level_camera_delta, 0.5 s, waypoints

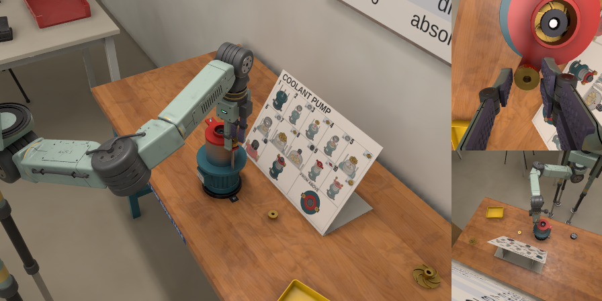R 20 826 934, 0 100 0, 56 0 83, 33. Base. Camera 1809, 0 68 73, 100 0 0

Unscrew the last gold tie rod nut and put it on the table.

R500500500500634500500 B500500500
